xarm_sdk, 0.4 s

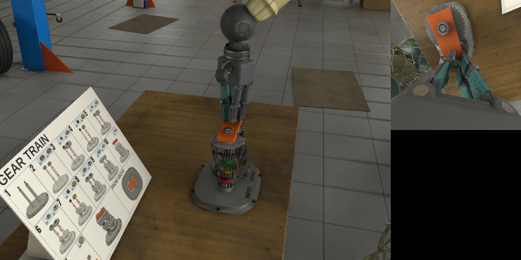R 660 -14 204, 1 1 -100, 72 -69 0, 15. Base. Camera 656 968 688, 9 -87 -48, -99 -11 1
arm.set_servo_cartesian([660.2, -13.5, 203.7, -179.8, -0.8, 46.4])
arm.set_gripper_position(113)
base.move(0.0, 0.0, 0.0)

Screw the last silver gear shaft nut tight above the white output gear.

arm.set_servo_cartesian([660.8, -10.5, 202.4, -180.1, -0.4, 37.6])
arm.set_gripper_position(54)
base.move(0.1, 0.0, 0.0)
